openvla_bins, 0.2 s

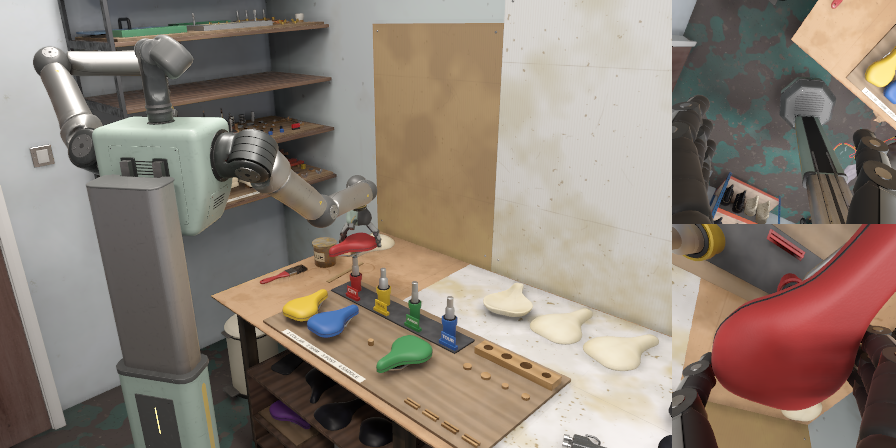R 91 66 2143, 7 86 51, -96 -8 26, 118, tips 0 -69 145, 23 66 147, 0 67 147, -23 64 147. L -571 -244 1957, 5 93 36, 96 6 -29, 126, tips 0 76 145, 23 -74 147, 0 -74 147, -23 -74 147. Base. Camera 1059, -5 -93 -36

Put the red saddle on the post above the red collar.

128 128 130 127 119 125 209 128 128 128 128 128 128 128 128 128 128 128 128 128 128 128 128 128 128 255 128 128 128 128 128 128 128 128 128 128 128 128 128 128 128
